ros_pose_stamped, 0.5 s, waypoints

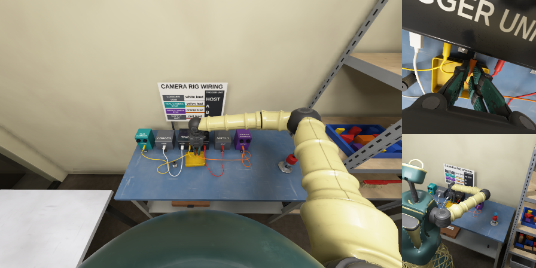R 677 27 57, -2 0 -100, 0 -100 0, 11. Base. Camera 131 0 780, 70 0 -72, 0 -100 0
pose: {position: {x: 0.6772, y: 0.0271, z: 0.0571}, orientation: {x: 1.000, y: -0.002, z: -0.010, w: 0.002}}
gripper: {position: 0.0106}
base: {forward: 0.0000, left: 0.0000, turn_left: 0.000}

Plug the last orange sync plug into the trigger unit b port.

pose: {position: {x: 0.6901, y: 0.0261, z: 0.0573}, orientation: {x: 1.000, y: -0.002, z: -0.009, w: 0.002}}
gripper: {position: 0.0005}
